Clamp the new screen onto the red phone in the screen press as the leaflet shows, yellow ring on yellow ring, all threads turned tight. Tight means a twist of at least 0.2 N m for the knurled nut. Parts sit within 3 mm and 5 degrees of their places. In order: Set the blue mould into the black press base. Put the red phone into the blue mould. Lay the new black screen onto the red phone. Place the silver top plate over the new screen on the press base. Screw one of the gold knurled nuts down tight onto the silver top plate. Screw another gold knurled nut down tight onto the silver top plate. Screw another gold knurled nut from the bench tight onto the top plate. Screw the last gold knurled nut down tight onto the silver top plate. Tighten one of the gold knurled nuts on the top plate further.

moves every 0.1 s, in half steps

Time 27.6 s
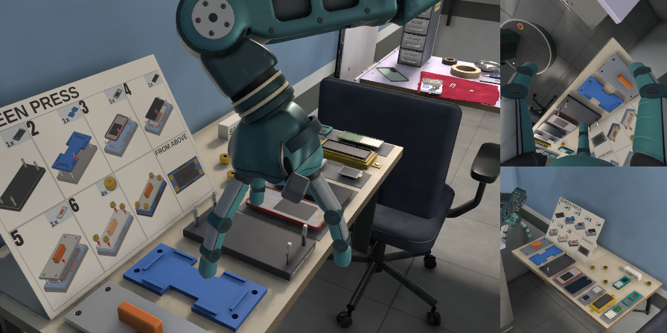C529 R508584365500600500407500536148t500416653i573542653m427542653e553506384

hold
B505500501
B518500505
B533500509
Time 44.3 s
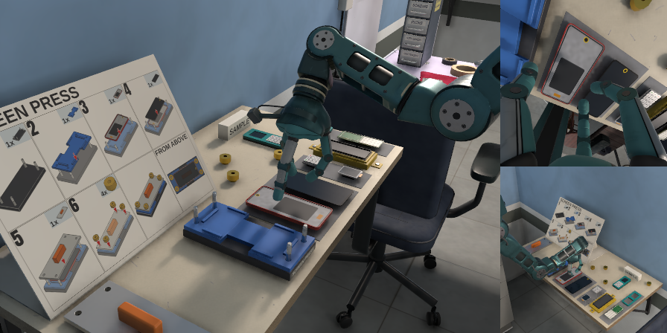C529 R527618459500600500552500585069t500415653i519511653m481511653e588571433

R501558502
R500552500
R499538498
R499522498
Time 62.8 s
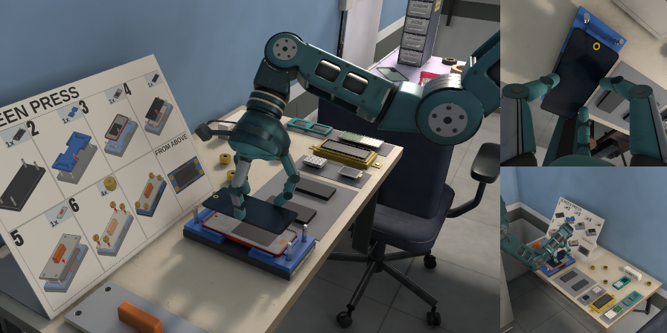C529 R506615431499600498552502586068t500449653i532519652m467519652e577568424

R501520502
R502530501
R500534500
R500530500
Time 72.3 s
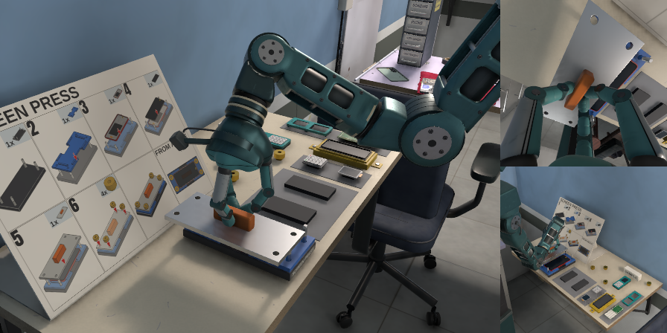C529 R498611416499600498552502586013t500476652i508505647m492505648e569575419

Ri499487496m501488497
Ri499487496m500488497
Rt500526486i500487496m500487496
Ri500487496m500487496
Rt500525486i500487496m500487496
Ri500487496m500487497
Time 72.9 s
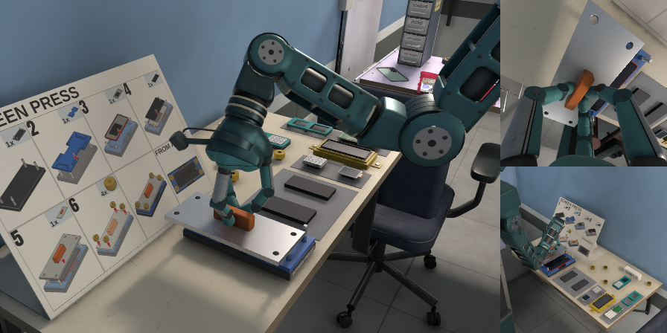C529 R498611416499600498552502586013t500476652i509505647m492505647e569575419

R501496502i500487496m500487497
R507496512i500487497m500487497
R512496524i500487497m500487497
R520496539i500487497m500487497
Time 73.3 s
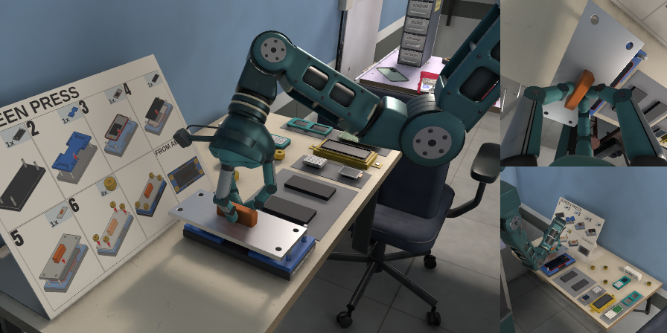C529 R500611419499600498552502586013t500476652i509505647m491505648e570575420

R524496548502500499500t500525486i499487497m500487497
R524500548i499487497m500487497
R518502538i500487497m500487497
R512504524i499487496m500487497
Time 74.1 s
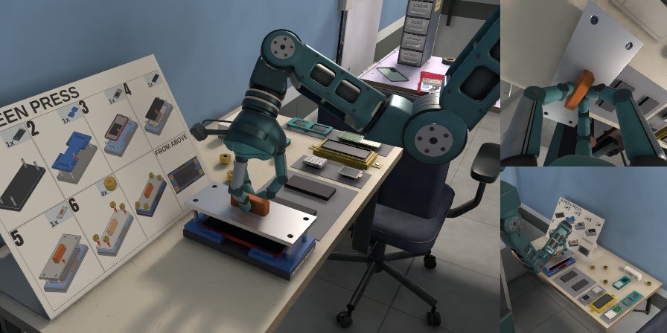C529 R505613429500600499552501586013t500476652i509505648m491505648e573576423

R500508500i499487496m500487497
R500514500i499487496m500487497
R502522499i499487496m500487497
R502526499i499487496m500487497
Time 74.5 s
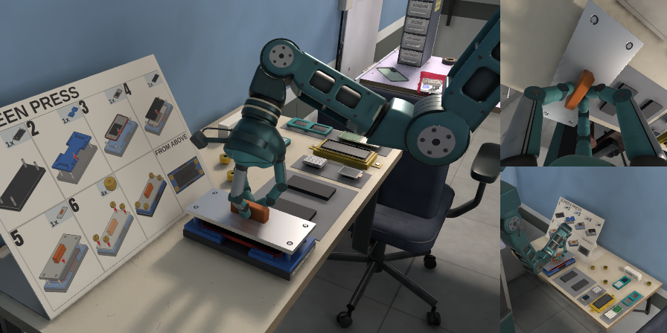C529 R505617429500600499552501586013t500476652i509505648m491505648e574576423

R500522500i499487496m500487497
R500512500i499487496m500487497
R500504500i499487496m500487497
Ri499487496m500487497
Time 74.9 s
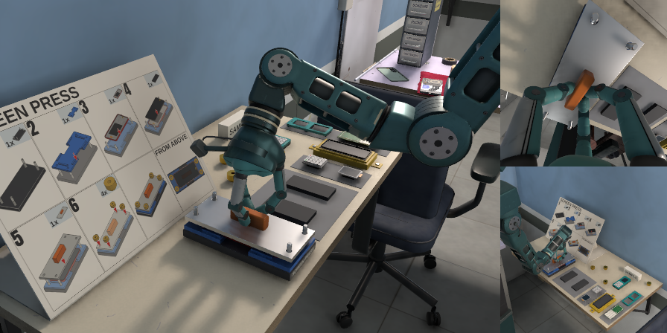C529 R505620429500600499552501586013t500476652i509505648m491505648e575577423

Ri499487496m500487497
Ri499487496m500487497
Ri499487496m500487497
R500500500t500520490i497494498m502495498
Rt500507497i500497499m500497499
Rt500499500i501500500m499500500
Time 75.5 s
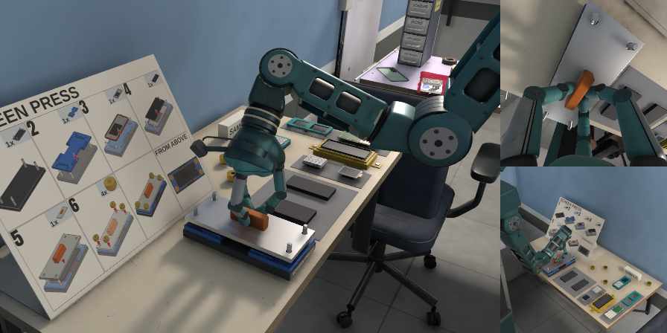C529 R505620429500600499552501586013t500476652i509505648m491505648e575577423

Rt500499500i501501500m499501500
Rt500499499i502501500m498501500
Rt500499499i503502500m497502500
hold
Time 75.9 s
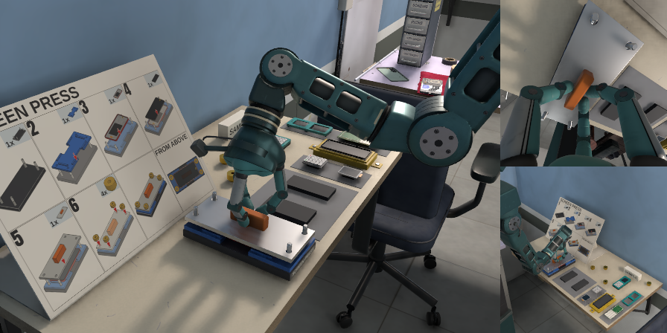C529 R505620429500600499552501586019t500473651i511506648m489506648e575577423

Rt500499500i502501500
hold
Rt500501500
R499494502t500503500
R496472505500498500500
R487450511501492504500
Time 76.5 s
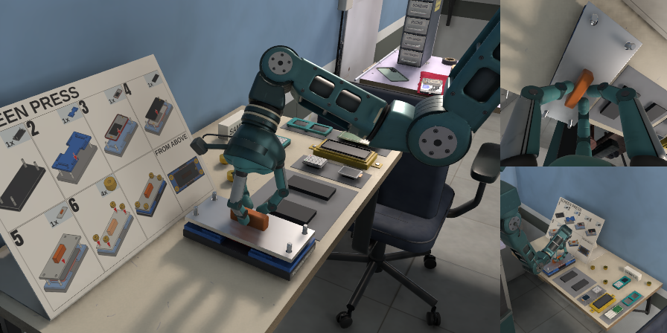C529 R505618429500600499551501586020t500473652i512507648m488507648e574576423

R452448530504476522500t500502500
R420462548510458538500i504503502m496503502
R401476564524438546500t500499500i508504503m492504503
R402484566539424546500t500498501i509505504m491505504
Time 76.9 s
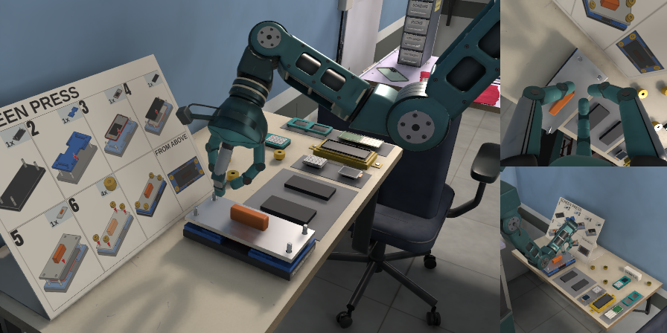C529 R490610438477597504525502597024t500475652i516509649m485509649e566572428

R422488563552416537500i507504503m493504503
R445490555561412528500
R467494549566410517500i502501501m497501501
R485496548569410507500
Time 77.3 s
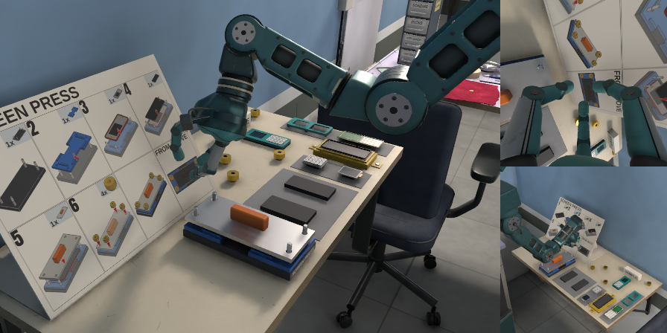C529 R477608451451585518468463587036t500473653i522513652m478513652e559567431

R497498547568410496500
R503502547566410487500i501501500
R508500546566410481500
R513498543563410474500
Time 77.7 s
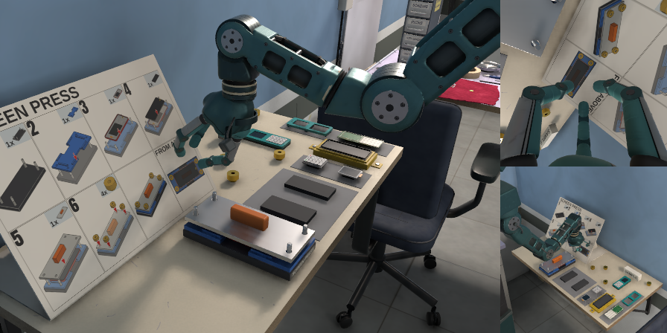C529 R477608460443579522430439537037t500473653i523513652m477513652e557566430

R518496538559410469500
R523498536556410462500
R527502528550410456500
R535506522542410447500
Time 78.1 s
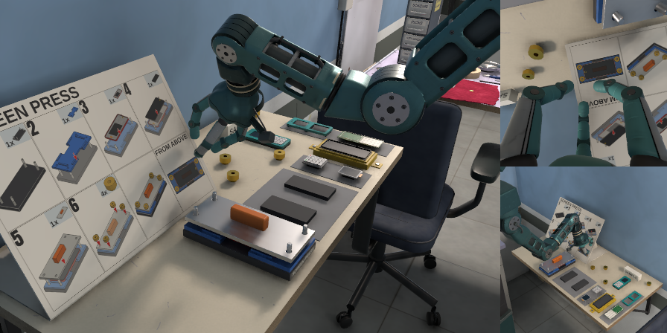C529 R482607468451585518419463454037t500473653i523514652m477513652e557567428

R550510514529412442500
R562512509518412436500
R566514508505410437500
R559514511495406445500
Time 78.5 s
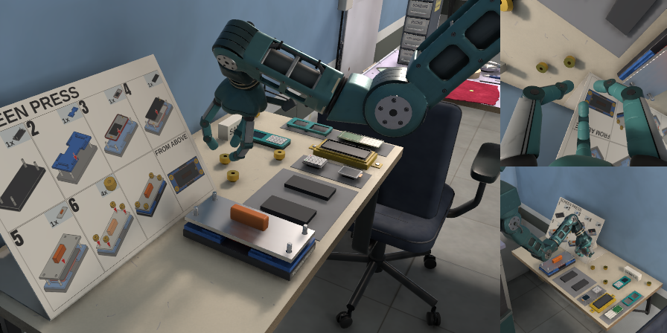C529 R494610470482598508458500409037t500473653i523514652m477513652e558567428

R532512526494400461500
R501512540496396478500
R485516548498408491500
R480522542501424498500
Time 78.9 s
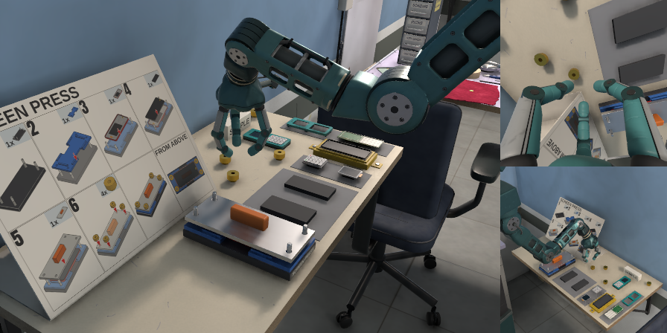C529 R497613477500600500526500403037t500473653i523514652m477513652e560568433

R486526529501450502500
R491526516501474502500
R496518505
hold
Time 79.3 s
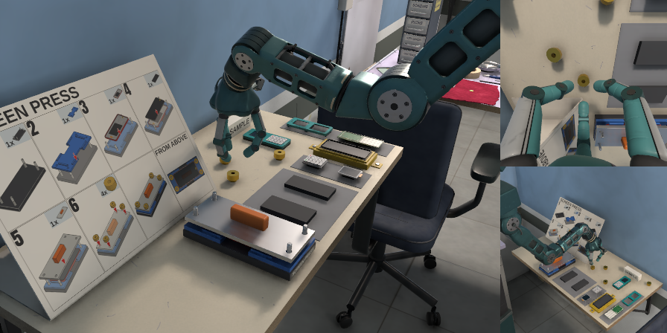C529 R495618481500600500548500412037t500473653i523514652m477513652e562568435

hold
hold
R500524500
R500548500
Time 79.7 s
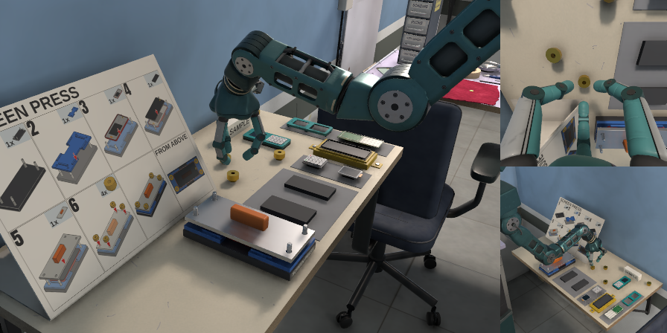C529 R495619481499600500548501412037t500473653i523514652m477513652e562568435

R501560498498498499500
R499552498
R500538500500500500500
R500522500
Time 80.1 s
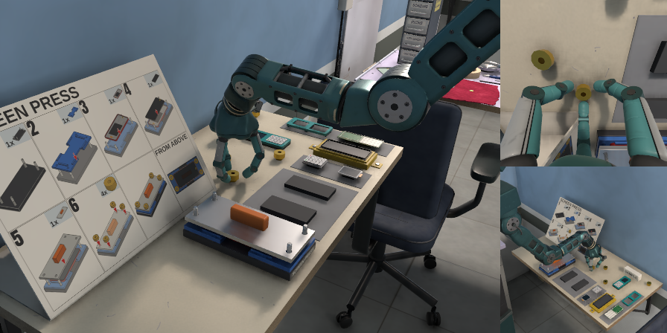C529 R495631481500600500549500413037t500473653i523514652m477513652e562568435

hold
R500502500
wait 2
Rt500506500i496497500m504498500
Ri492495500
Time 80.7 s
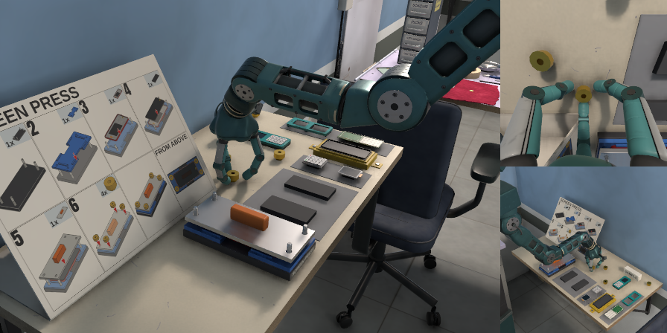C529 R495631481500600500549500413036t500474653i523513652m478513652e562568435

Rt500506500i496498500m504498500
Rt500505500i496498500m504497500
Ri497498500m504498500
Rt500503499i497498499m503498499
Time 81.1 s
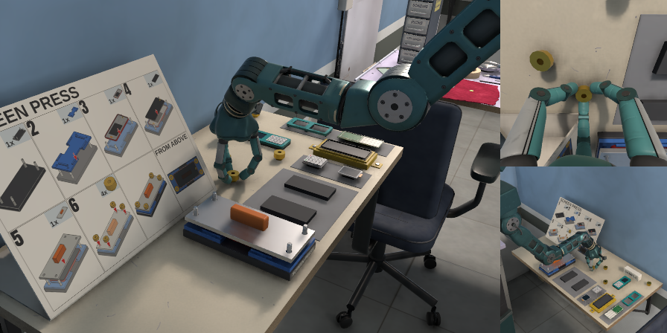C529 R495631481500600500549500413024t500481653i518510653m482511653e562568435

Rt500505497i493496496m507496496
Rt500507496i491495495m509495495
hold
hold
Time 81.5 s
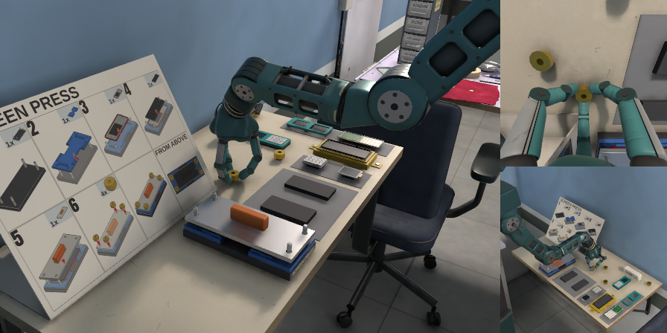C529 R495631481500600500549500413022t500482652i516509652m482510652e562568435

R500498500
R500490500e500490500
R500474500e500474500
R500458500e500460500
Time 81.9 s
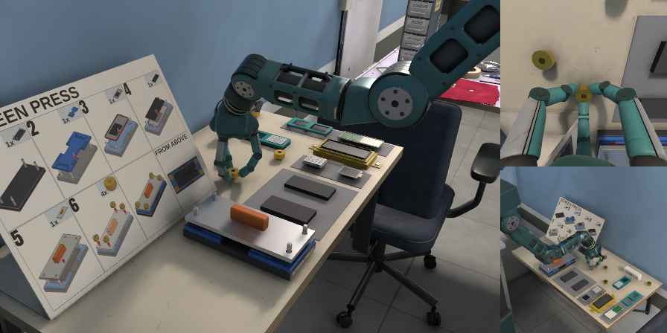C529 R495629481500600500549500413022t500482652i516509652m482510652e562566435

R500446500e500456500
R501446498e500456500
R501450498e500456500
R500456500t500507497i491495496m509494495e500456500
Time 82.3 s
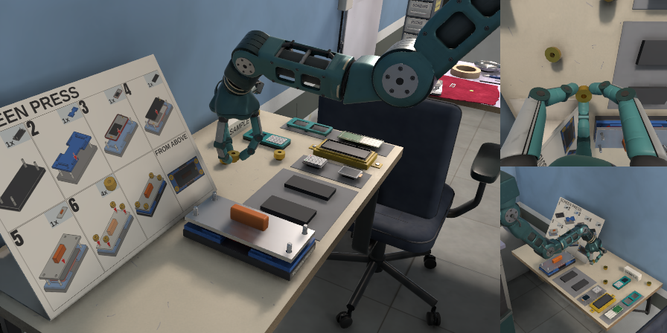C529 R495619481500600500548500413022t500482652i516509652m482510652e562557435

R500460500t500508497i490494495m510493495e500456500
R500472500t500509496i489493494m512493494e500458500
R500486500t500507497i491495496m509494496e500474500
Rt500506497i492495496m508495496
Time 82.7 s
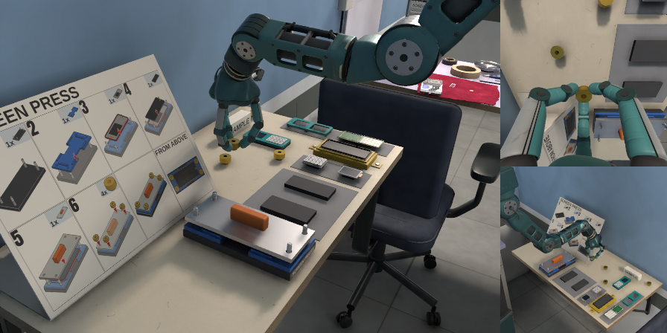C529 R495612481500600500549500413022t500482652i516509652m483510652e562549435

Rm508495496
Rm508495496
Rm508495496
R502498492500498500500
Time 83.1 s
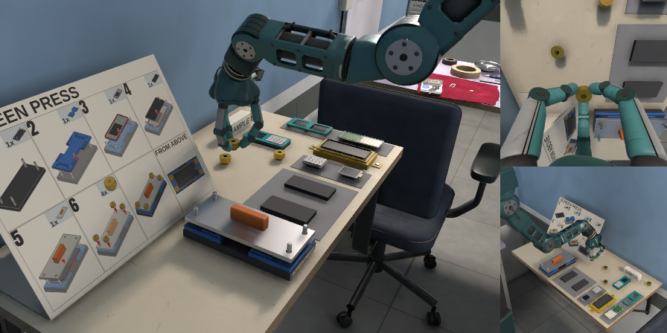C529 R495612481500600500549500413022t500482652i516509652m483510652e562549435

R503496468500490500500
R505494437500480500500
R509492409500466500500
R510492393500456500500
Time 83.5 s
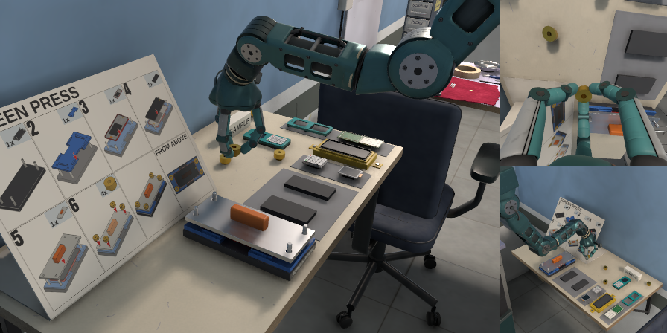C529 R496612473500600500557500418022t500482652i516509652m483510652e567553429

R510494384500450500500
R510496384500448500500t500508497i490494495m510493495
R511498387500450500500t500509496i489493494m511492494
R510500393498454499500i488493494m512492494
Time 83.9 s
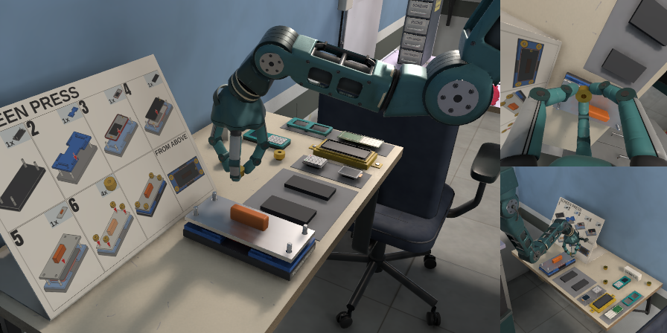C529 R498610446499600501584501446022t500482652i516509652m483510652e577559419

R507500408498466499500t500509496m512492493
R505500431498478499500m512492494
R502500463m512492494
hold
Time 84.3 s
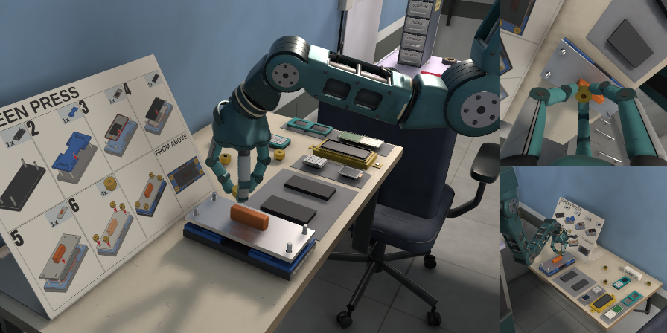C529 R499610431500600500593500462021t500482652i516509651m483510652e581560416

Rm512492494
Rt500507497i491494496m509493495
Rt500506497i492495496m507494496
Rm507494496
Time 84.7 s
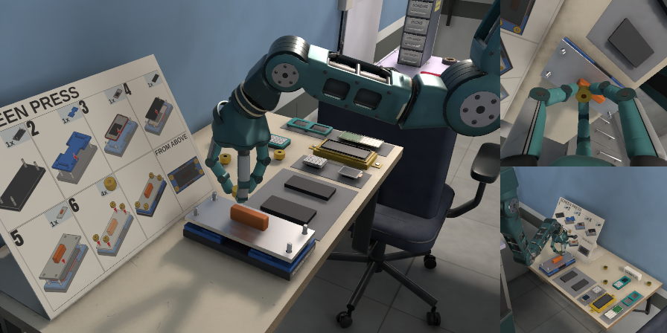C529 R499610432500600500592500462022t500482652i516509652m483510652e580560416

Rt500506498i492495496m508494496 B494500505
Rm508494496 B480500517
Rm508494496 B464499530
R510494494m508494496 B453499537
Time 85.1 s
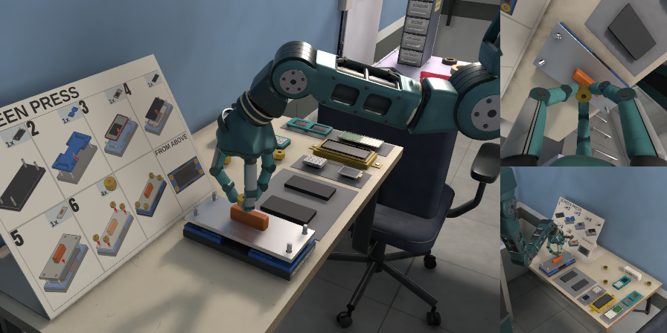C529 R503611424500600499594499467022t500481652i516509652m483510652e587560412

Rm508494496 B452499536
Ri492495496m508494496 B460499530
Ri492495496m508494496 B476500519
R487506509i492495496m508494496
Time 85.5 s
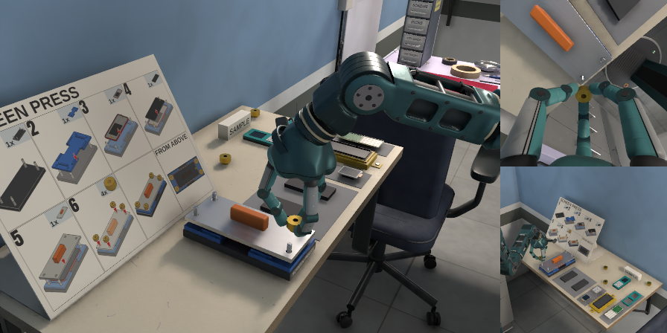C529 R522609408499600500597501475022t500481652i516509652m483510652e603560404

Ri492495496m507494496
Ri492495496m507493496
Ri492495496m507493496
Ri492495496m507493496
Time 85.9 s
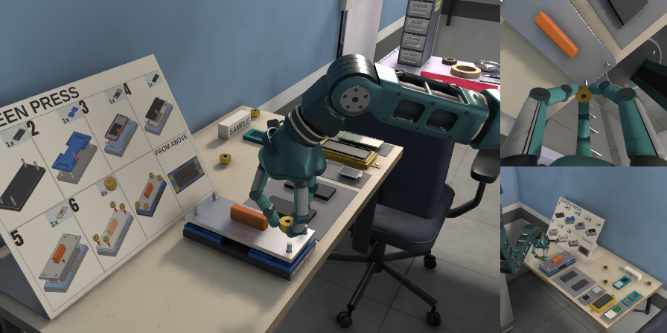C529 R518611410500600500597500475022t500481652i516509652m483510652e602560404

R509494496i492495496m507493496
Ri492495496m507493496
Ri492495496m507493496
Ri492495496m507493496
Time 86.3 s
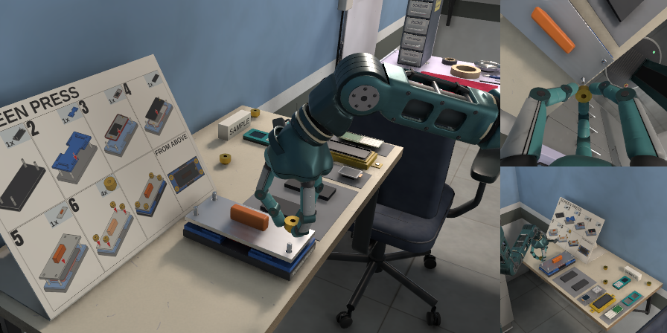C529 R520610409500600500597500475022t500481652i516509652m483510652e602560404

Ri492495496m507493496
Ri492495496m507493496
Ri492495496m507493496
Ri492495496m507493496
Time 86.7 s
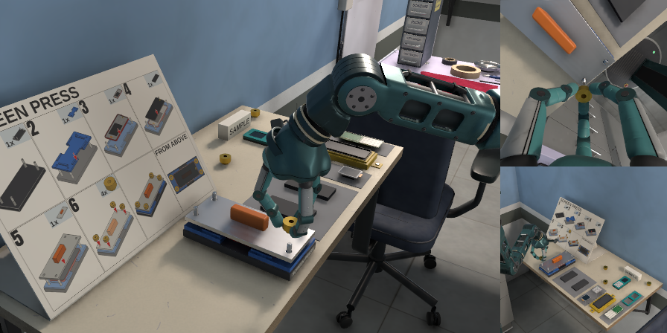C529 R520610409500600500597500475022t500481652i516509652m483510652e602560404

Ri492495496m507493496
Ri493495496m507493496
Ri493495496m507493496
Rt500507497i493495496m507493496
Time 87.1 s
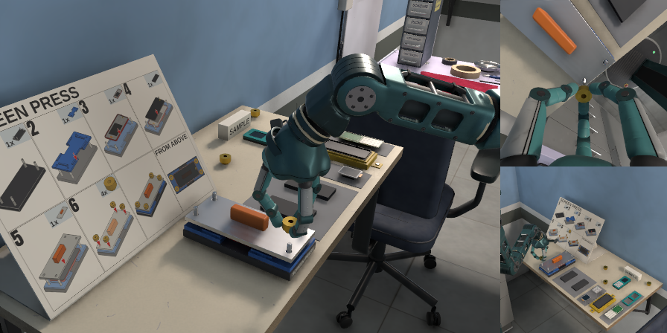C529 R519610409500600500597500475022t500481652i516509652m483510652e602560404

Ri493495496m507493496
Ri493495496m507493496
R500508500i493495497m507493496
R500524500i493495497m507493496
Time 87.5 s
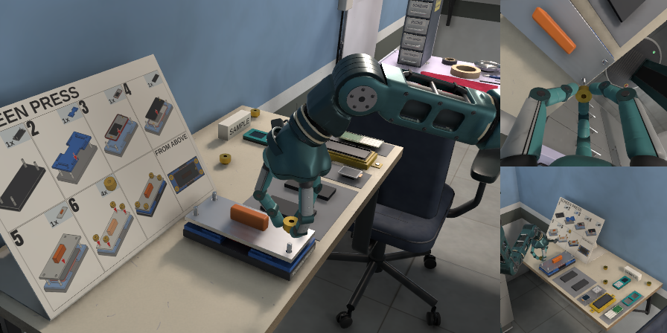C529 R519611409500600500597500475022t500482652i516509651m483510652e602560404

R502532501i493495497m507493496
R502524501i492494496m507493496
R500514500i492494496m507493496
R500510500i493494496m507493496
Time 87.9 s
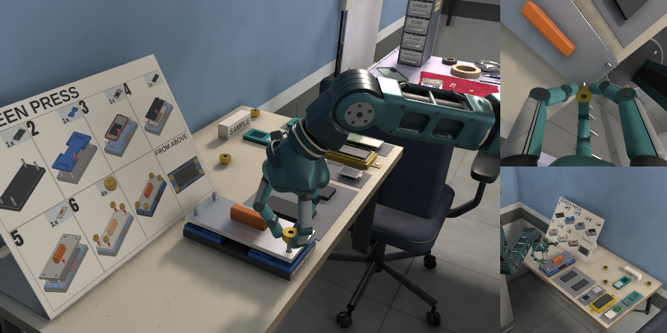C529 R520616409500600500597500475022t500482652i516509652m483510652e603560404

R500510500i493494496m507493496
R500512500i493494496m507493496
R500512500i493494496m507493496
R500512500i493495497m507493496
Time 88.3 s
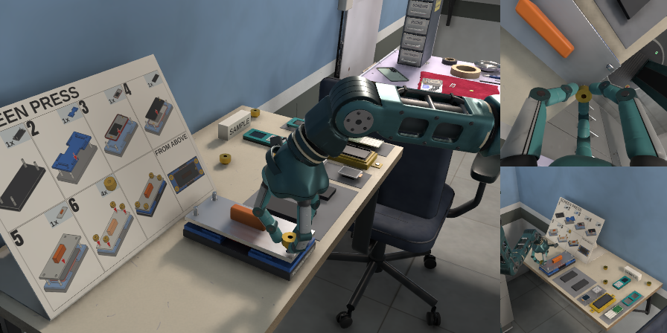C529 R520618409500600500597500475022t500482652i516509652m483510652e603560404

R500510500i493495497m507493496
Ri493495497m507493496
Ri492494496m508492496
Ri493494496m507493496
Ri493494496m507493496
R500500500500502500500i493495496m506493496
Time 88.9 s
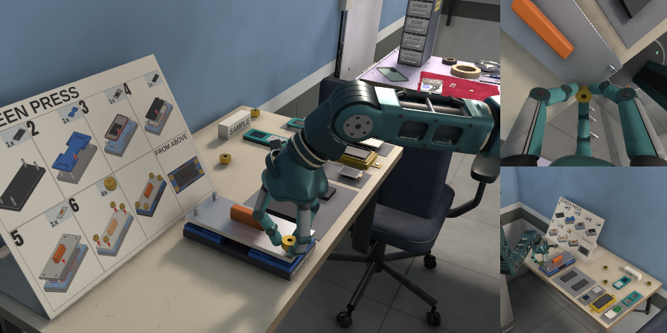C529 R519620409500600500597500475022t500482652i516509652m482510652e603560404

R501500498500508500500t500506497i494495497m506493496
R503502497500534500500i494495498m506493497
R503502497501572498500i494496497m505494497
R503502497501600498500i493495497m506493497
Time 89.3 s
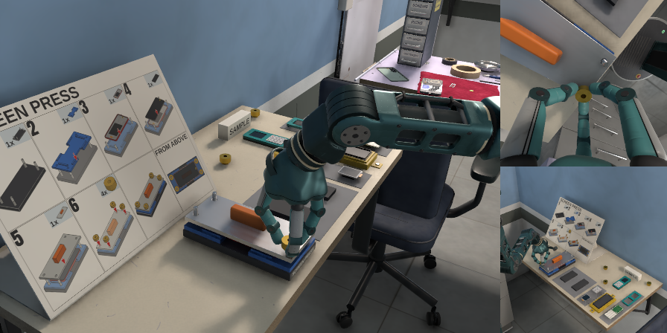C529 R520620409500600500583500444022t500481652i516509652m483510652e601560403

R501502496500616500500t500508497i493494496m507493496
R501502496500624500500i492494496m508492496
R501502498500628500500i492494496m508492496
R499500498501628498500i492494496m507492496
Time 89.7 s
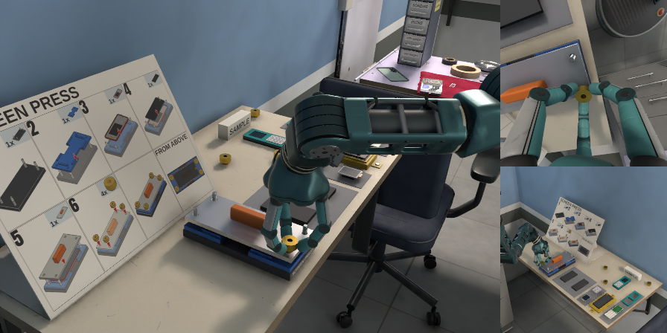C529 R520620408499600500511500401022t500481652i516509652m483510652e589555400

R499500498501628498500i492494496m507492496
R499500498499626498500i492494496m507492496
R499500498498626499500t500509496i492494496m507492496
R499500498499626498500i492494496m507492496
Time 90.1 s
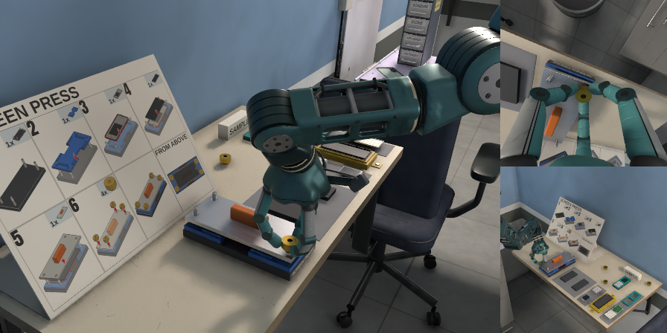C529 R520620408499600500430499429022t500481652i516509652m483510652e573545400

R498500499499628498500t500508497i492494496m507492496
R498500499499628498500i492494496m507492496
R500500500498628499500i492494496m507492496
R500500500498626499500t500509496i492494496m507492496
